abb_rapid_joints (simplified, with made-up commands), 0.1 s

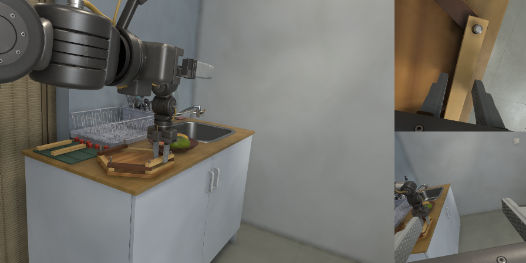R joints 98 70 -108 111 5 18 -93, 589 -252 1287, 52 85 -9, 85 -52 0, 110. L joints 82 37 -111 63 -65 6 -7, 594 407 908, 0 0 -100, 82 -58 0, 36. Torso joints 859. Base. Camera 568 -764 1311, 13 96 -24, 99 -11 9
T_ROB_R: MoveAbsJ [97.6,69.7,-107.5,110.9,5.1,17.6,-92.6], v10, fine, tool0;
T_ROB_R: g_MoveTo 110.0;
T_ROB_L: MoveAbsJ [82.2,36.8,-110.6,62.6,-64.6,5.8,-6.9], v10, fine, tool0;
T_ROB_L: g_MoveTo 35.7;
Set_torso [859.2];
Set_base [0.0,0.0,0.0];

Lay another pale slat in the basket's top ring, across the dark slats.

T_ROB_L: MoveAbsJ [82.6,36.9,-110.6,63.0,-64.9,5.8,-6.9], v20, fine, tool0;
